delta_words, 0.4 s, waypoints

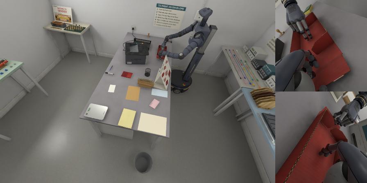R 524 1171 1926, -27 96 6, -26 -1 -97, 85, tips 15 -5 124, 23 93 127, 7 99 125, -9 41 66, -21 39 60. L 472 1181 1682, 2 100 9, -22 10 -97, 27, tips 16 -19 106, 16 -77 108, 6 -44 75, -10 -40 66, -21 -39 60. Base. Camera 1189, 5 78 62, 100 -6 0

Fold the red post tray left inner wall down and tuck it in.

R right 3 down 20 away 4 tipaway 3 tipright 2 open 1i505502500 L right 1 up 7 away 9 tipaway 0 close 2t500498498i500500500m500500500r499500499l500501499 B500500500
